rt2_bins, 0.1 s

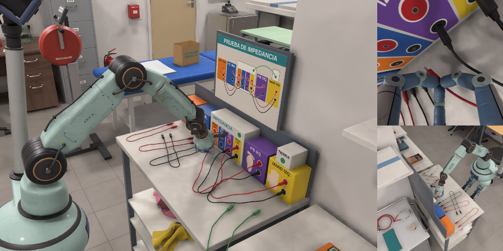R 640 71 890, 45 23 -86, -77 -39 -51, 5, tips 0 -12 131, 9 4 132, -9 4 132. Camera -59 -963 1677, 44 77 -47, 87 -49 1

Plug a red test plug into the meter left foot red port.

0 128 128 128 128 128 128 255 128 128 128 128 128 128 128 128 128
